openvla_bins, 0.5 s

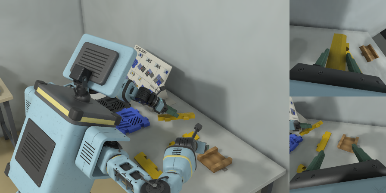R 230 213 1569, 34 9 93, 92 19 -36, 88. L 167 92 1930, 85 47 22, 7 31 -95, 53. Base. Camera 1978, -3 -86 -51

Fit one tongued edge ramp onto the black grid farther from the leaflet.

128 128 128 128 128 128 204 128 128 128 128 128 128 110 136 188 96
